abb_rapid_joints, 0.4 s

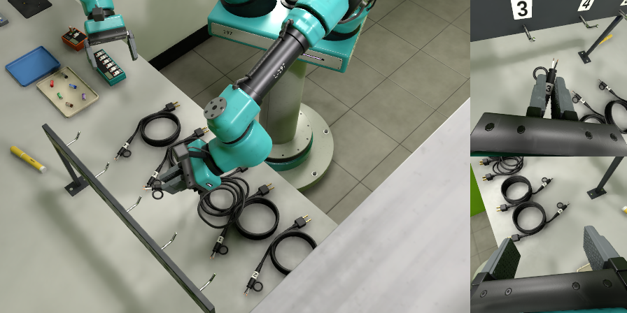R joints 14 20 112 63 29 58, 568 -299 178, 59 53 -61, 72 -68 11, 94. L joints -12 55 59 42 33 103, 852 8 202, 51 -70 -50, -80 -60 1, 12. Camera 1260 330 1067, -50 -22 -84, -38 92 -1
T_ROB_R: MoveAbsJ [14.0,19.9,112.1,62.5,28.7,57.6], vmax, fine, tool0;
T_ROB_R: g_MoveTo 94.0;
T_ROB_L: MoveAbsJ [-12.1,54.9,59.3,42.0,32.8,103.3], vmax, fine, tool0;
T_ROB_L: g_MoveTo 12.0;

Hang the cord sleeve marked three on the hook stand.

T_ROB_R: MoveAbsJ [14.0,19.8,112.2,62.5,28.6,57.6], vmax, fine, tool0;
T_ROB_L: MoveAbsJ [-15.2,51.2,62.5,46.3,23.1,105.1], vmax, fine, tool0;
T_ROB_L: g_MoveTo 0.0;
